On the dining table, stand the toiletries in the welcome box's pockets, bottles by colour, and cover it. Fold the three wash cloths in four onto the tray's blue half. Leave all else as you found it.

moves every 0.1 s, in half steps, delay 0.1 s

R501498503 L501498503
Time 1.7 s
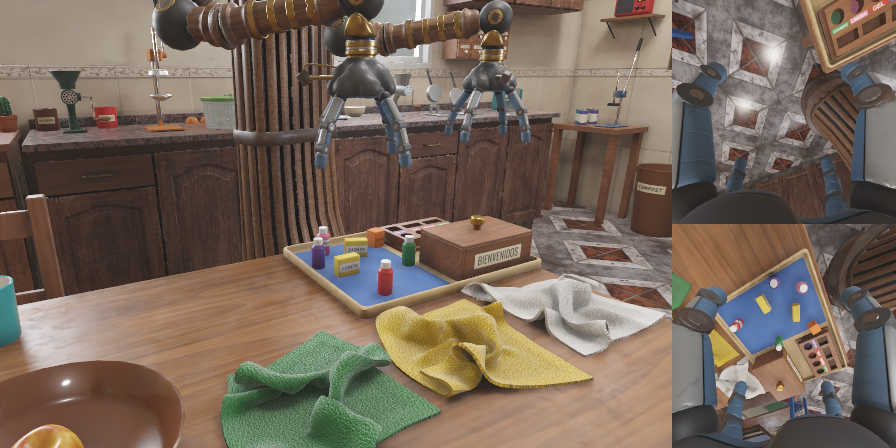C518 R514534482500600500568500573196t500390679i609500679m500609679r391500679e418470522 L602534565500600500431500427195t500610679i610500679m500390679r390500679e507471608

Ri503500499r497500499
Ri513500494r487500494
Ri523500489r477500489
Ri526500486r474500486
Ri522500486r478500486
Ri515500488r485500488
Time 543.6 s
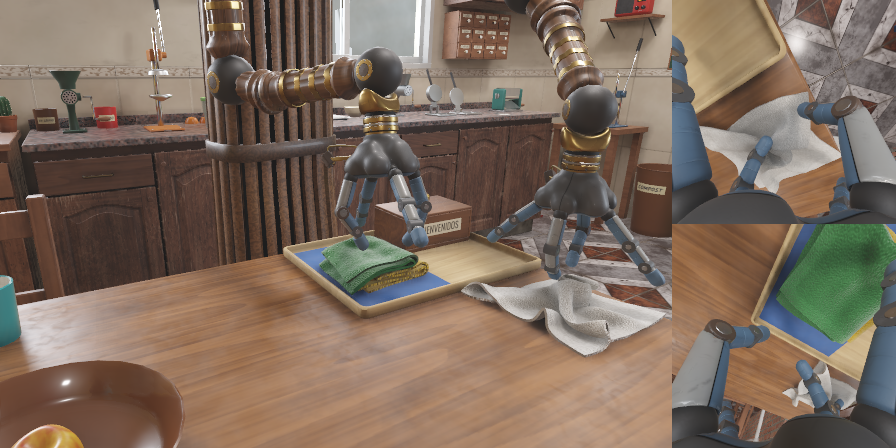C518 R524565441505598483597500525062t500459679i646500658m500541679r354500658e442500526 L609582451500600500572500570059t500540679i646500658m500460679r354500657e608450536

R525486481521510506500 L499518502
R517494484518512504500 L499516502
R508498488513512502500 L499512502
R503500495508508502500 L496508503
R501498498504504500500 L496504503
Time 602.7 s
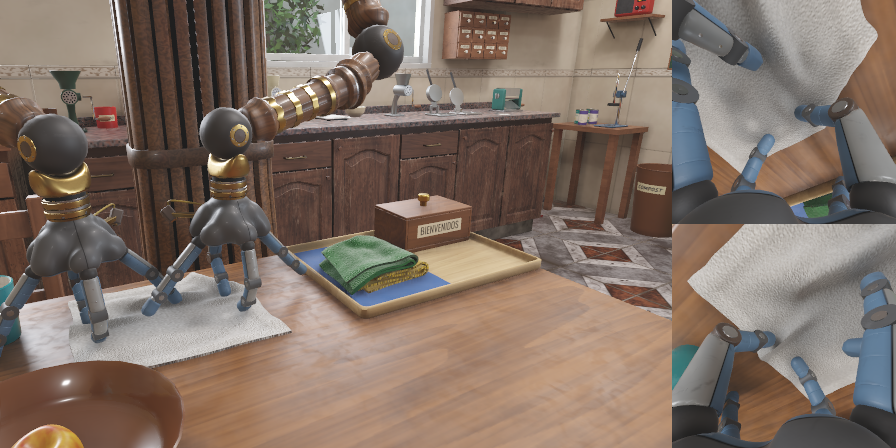C518 R407590411502600502562500422039t500470677i629500670m500529676r371500670e323474453 L456590437498600498438500578049t500534678i645500658m500466678r356500659e524486511

Rt500501500i499500501m500498500r502500501 L501504502t500498499i498500501m500503499r499500499
Ri498500502m500499500 Lt500495498i493500506m500508497r503500503
Rt500499501i498500501m500501501r502500501 Lt500494498i492500506m500510497r507500506
Rt500501500i500500499m500498499r499500499 Li492500506r509500507
Rt500503499i497500501m500495498r503500502 Li492500506r509500507
Rt500504499i493500504r507500504 L501502504t500498499i492500505m500503499r507500505
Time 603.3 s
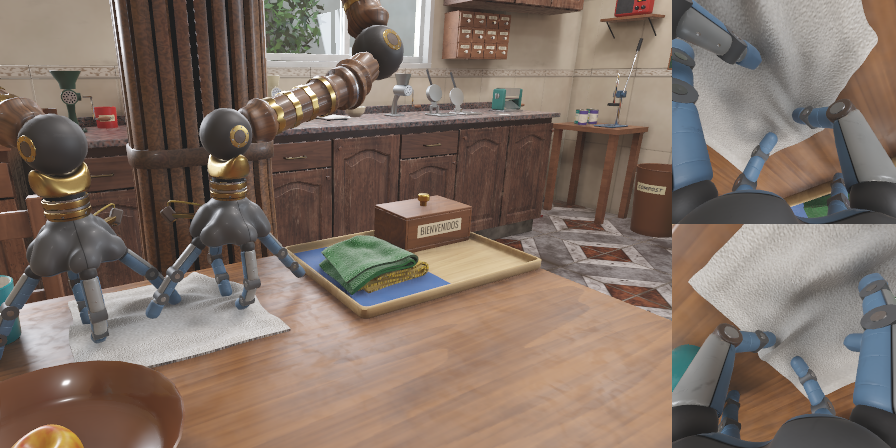C518 R407590411502600502562500422038t500471677i628500671m500528677r372500670e323474453 L456590437498600498438500578036t500529676i638500664m500473675r362500665e524486511

Ri494500504r508500505 L501504502t500497500i492500505r506500504
R501502502i493500504m500497499r507500504 Li492500505
Ri494500503m500499500r506500503 L501502502i492500505r504500503
Rt500498501i496500502m500501501r503500501 Lt500499500i492500504m500502500r505500503
Rt500497502i502500499m500503502r498500499 L501504502i492500504m500501500r504500502
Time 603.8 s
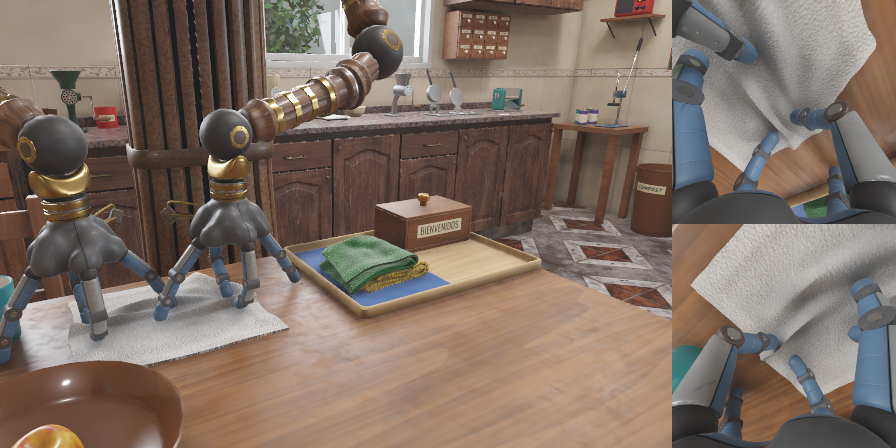C518 R407590411502600502562500422029t500475676i620500675m500523675r380500676e323474453 L456591437498600498438500578030t500526676i627500671m500476675r371500671e524486511

R502502501i507500496m500504502r493500496 Lt500501501i493500504m500500501r501500500
R501504502t500496502i511500494m500505502r489500494 Lt500502502i497500502m500498502r500500499
Rt500499501i511500494m500501501r489500494 Lt500500501i500500501m500501501r502500501
R499502502t500502500i503500498m500496499r497500498 Lt500499500i499500500m500502499r505500502
Ri494500503r505500503 L502506501t500498500i498500501m500503499r506500503
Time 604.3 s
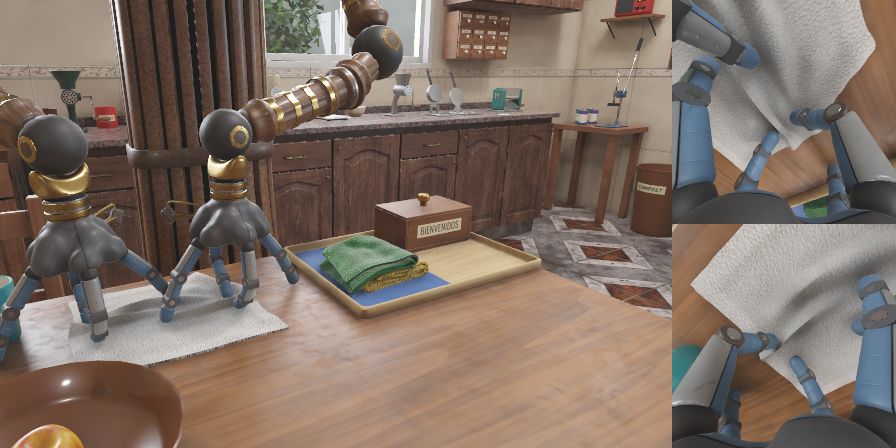C518 R407590411502600502562500422031t500474676i628500671m500525676r372500671e323474453 L456591437498600498438500578028t500525676i619500676m500477675r375500673e524486511

R501504502i492500505 Li497500501r505500503
Rt500502500i492500504m500497499r508500504 L501502502r505500502
Ri493500504r506500503 Lm500501500
Rr506500503 L501504502m500501500
Rt500501500i496500502m500498500r505500502 Lr502500501
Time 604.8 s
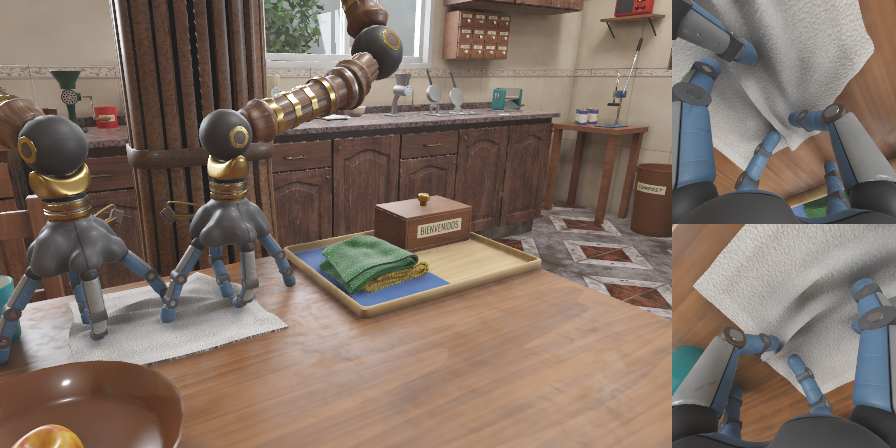C518 R407591411502600502562500422023t500478675i620500675m500520675r379500675e323474453 L456591437498600498438500578023t500522675i616500676m500480674r383500676e523486511

Lm500501500
Lt500500501i499500501
Rm500498500
Ri499500500 Lm500501500
Rt500501501 Lt500499500
L504506501
Rm500499500 Lm500501500
Rt500501500m500498499 Lm500501500
hold
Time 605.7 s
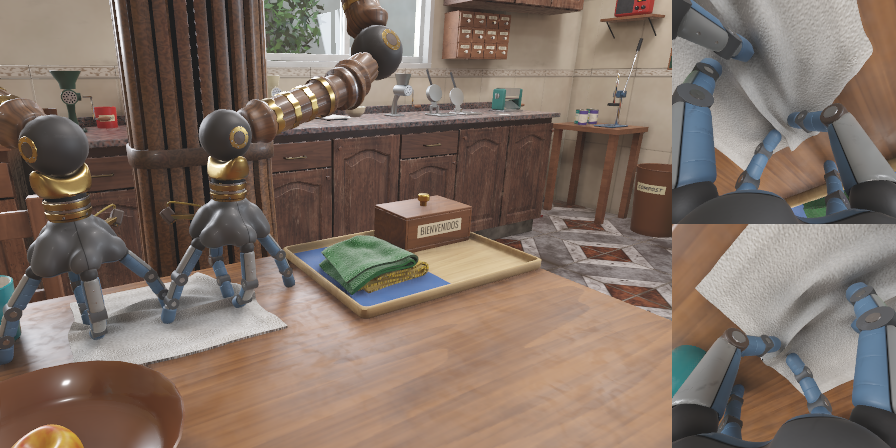C518 R407591411502600502562500422016t500481675i615500677m500517674r384500676e323474453 L456591437498600498438500578019t500520675i616500677m500482674r383500677e523486511

Rt500503499i501500500m500495498 Lt500498499i501500499m500505498r500500499
Rt500505498m500492496 L501504502t500495498m500508496r501500500
R499504502t500505498
Rm500494498 Li499500500
Rt500503499i499500500 Lt500498500m500503499
hold
Rt500503499m499496498 L502504501
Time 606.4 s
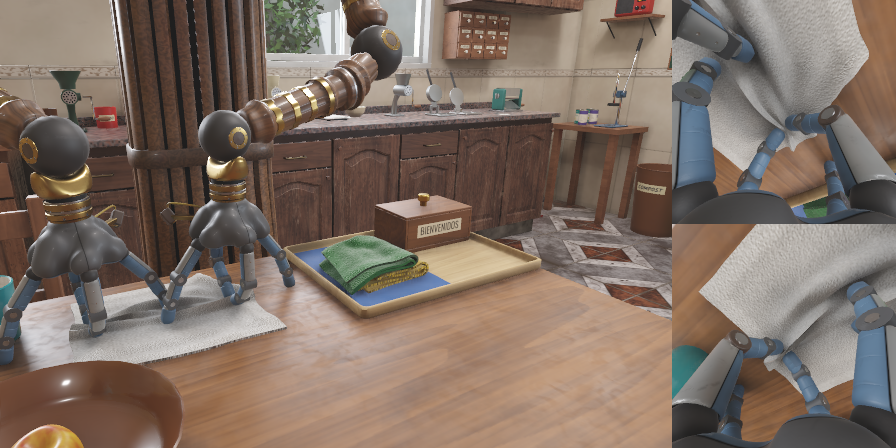C518 R407591411502600501562500422006t500485674i616500676m501511672r383500676e323474453 L456591437498600498438500578007t500515673i616500676m500488671r383500676e523486511

R499504502500500500500t500504499 Lt500498500m500503499
Rm499495498 Lt500498500
Rr501500501
Lt500498500m500504499
Rt500504498m500494497
L503504503t500497499
Lm500505498
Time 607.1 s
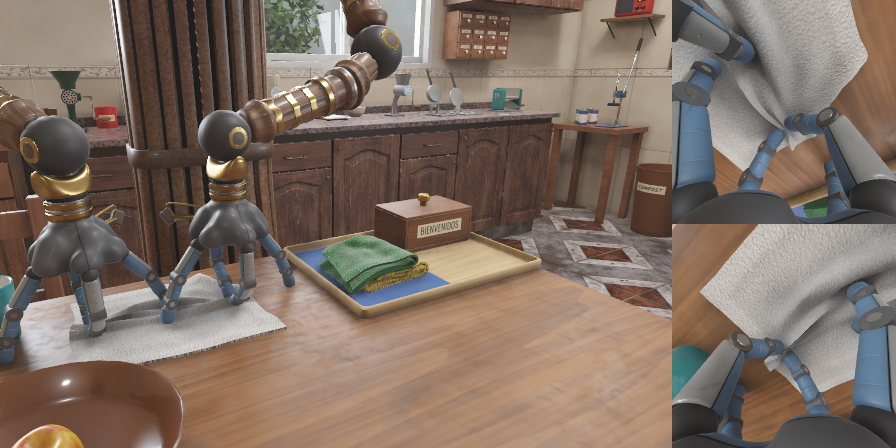C518 R407591411501600501562500422005t500486674i616500676m501510673r383500677e323474453 L456591437498600498438500578005t500514674i616500676m500489672r383500676e523486511

Lt500497499
R500502500
Lt500496499
R499504502 Lm500505497
Lm500506497
L504504501
hold
Lt500496498
hold
R499502502 L501502502
R499498502 L501500502
R500494500 L502494501
R500486500 L504486501
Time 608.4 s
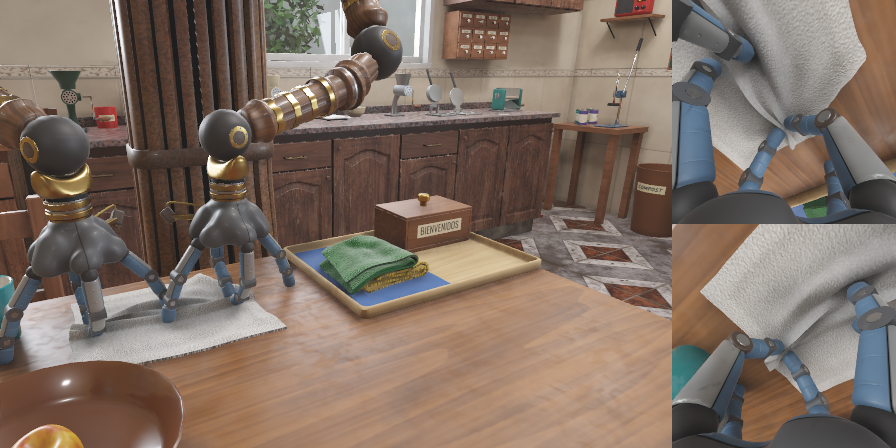C518 R407591411501600501562500422005t500486675i616500676m501510673r384500677e323474453 L456591437498600498438500578004t500513675i616500676m500489673r383500676e523486511

R500476500t500505498 L504478501m500507497
R503470497 L502470499
R505468495 L503468497t500495498
R506466493m499493496 L505468495m500507496
R506466491t500505497 L505466495t500494497e511490488
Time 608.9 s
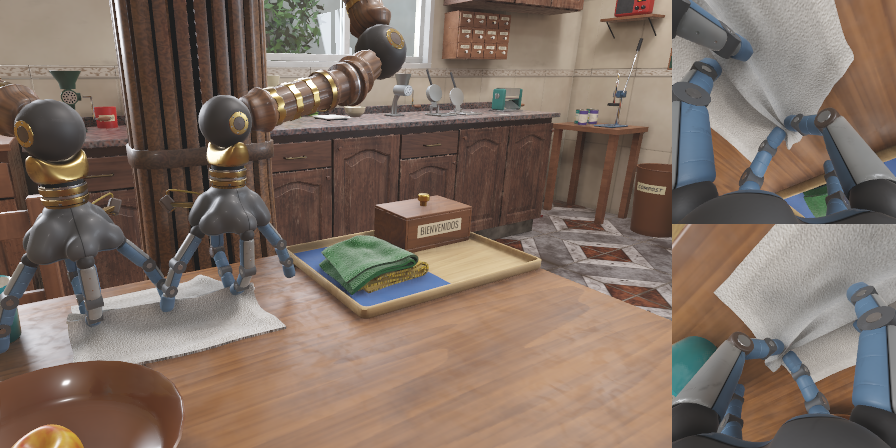C518 R407584409502600501562500422005t500486675i616500677m501511673r384500677e321472452 L457584436498600498438501578004t500514675i616500676m500490674r384500676e526486512

R506466491 L506466493t500494497m500508496e512488487
R507466489 L506466491e509490488
R507464487 L506464491e509492488
R507462489 L506462491t500493497m500508495
R509460488 L509460488
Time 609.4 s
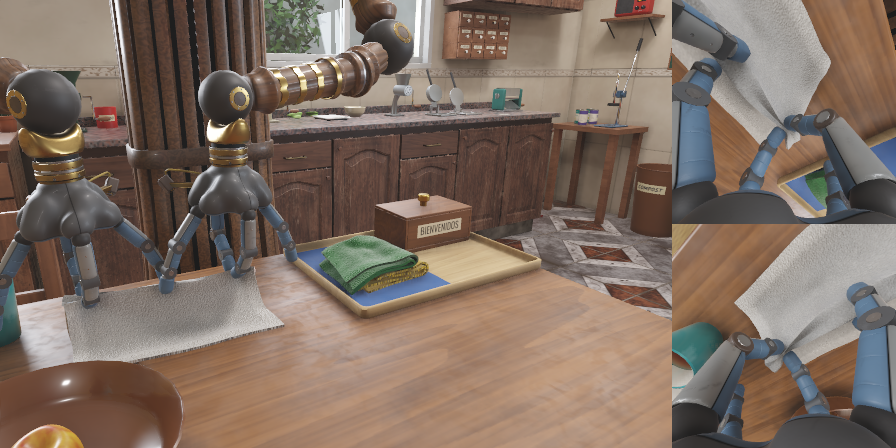C518 R409575406502600501562500422005t500486675i616500677m500511673r384500677e320470450 L458575433498600498438501578003t500513676i616500676m500490674r384500676e529483510

R512456485 L512456487m500509495
R513452481 L513452483t500493496
R516450479 L516452477e515480475
R517454475 L517454475
R519462474 L519460474
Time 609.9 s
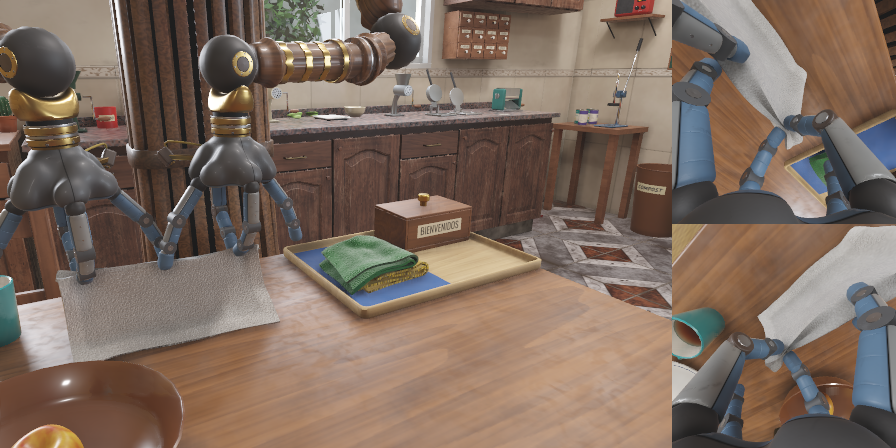C518 R412563401502600502562500421005t500486675i616500677m500511673r384500677e320467445 L461563428498600498438500578003t500513676i616500676m500490675r384500676e532480506

R519472474 L519472474
R519482474 L520482472
R520490472 L520492472
R520496470 L520496472
R523498469 L522498471e503484474
